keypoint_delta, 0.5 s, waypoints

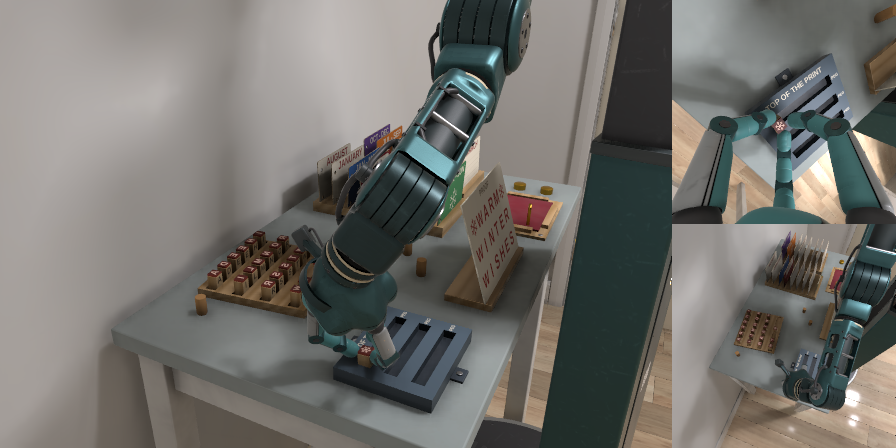R 33 428 574, 20 90 38, 98 -21 -2, 18, tips 0 -20 152, 12 7 151, -15 9 152. Base. Camera 472, -1 43 90, 100 1 0

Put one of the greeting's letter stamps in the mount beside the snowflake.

R501494499491503500509499500t500498500i507504501m496502500 B500500500
